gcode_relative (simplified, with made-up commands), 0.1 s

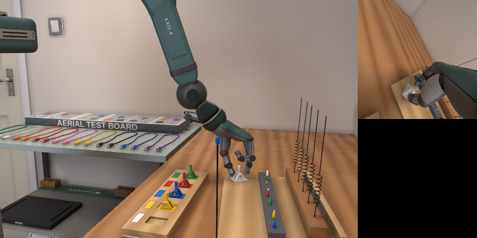R 336 -548 38, -9 -13 -99, 60 -80 5, 14, tips 15 27 124, 15 67 126, 6 43 74. Base. Camera -522 -756 342, 90 40 -19, 40 -92 -1

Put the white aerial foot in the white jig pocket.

G91 G1 X0.9 Y0.3 Z0.0 A0.0 B0.0 C0.0 S5.4
